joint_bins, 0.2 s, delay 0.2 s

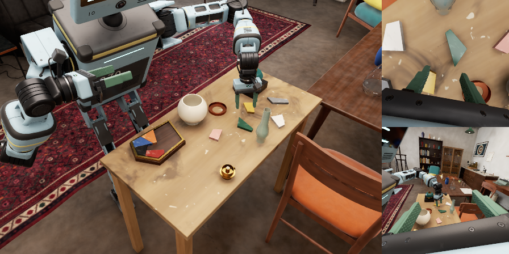R joints 90 40 -14 104 -56 73 -44, 469 -167 1260, 4 100 -7, 94 -2 34, 110. L joints 135 74 -120 113 -94 67 6, 466 390 853, 14 -5 -99, -55 -84 -3, 64. Torso joints 386. Base. Camera 1126 -442 1725, -56 45 -70, 62 78 0

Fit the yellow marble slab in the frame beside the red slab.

128 128 128 128 128 128 128 255 125 130 128 120 131 133 117 149 128 128 128 128
